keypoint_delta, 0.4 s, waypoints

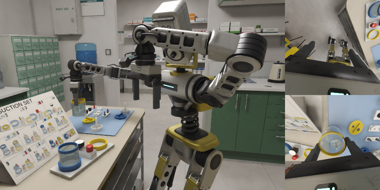R -377 328 1136, -1 100 1, -4 -1 100, 80. L 8 188 651, 0 100 0, -53 0 84, 110. Base. Camera 520, 0 25 97, 100 1 0

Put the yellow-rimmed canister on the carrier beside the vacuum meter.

R587519376501499509502500489 L500500500 B500500500
